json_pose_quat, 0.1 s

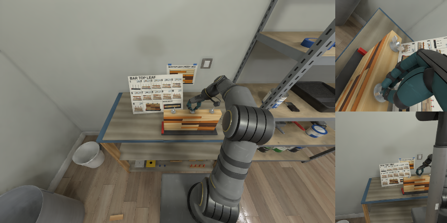R 488 4 225, 0 -1 -100, 22 98 -1, 1, tips 7 32 102, 17 40 100, 4 53 105. Base. Head 0 47. Camera 19 157 712, 68 0 -73, 0 -100 0
{"arm": {"position": [0.488, 0.004, 0.225], "rotation": [0.000, -0.108, -0.994, 0.003], "gripper": 0.001, "thumb": [0.007, 0.032, 0.102], "index": [0.017, 0.040, 0.100], "middle": [0.004, 0.053, 0.105]}, "base": [0.000, 0.000, 0.000], "head": [0.000, 0.819]}

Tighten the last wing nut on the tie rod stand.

{"arm": {"position": [0.489, 0.008, 0.225], "rotation": [0.001, -0.284, -0.959, 0.000], "gripper": 0.000, "thumb": [0.015, 0.042, 0.099], "index": [0.017, 0.043, 0.102], "middle": [0.004, 0.045, 0.102]}}
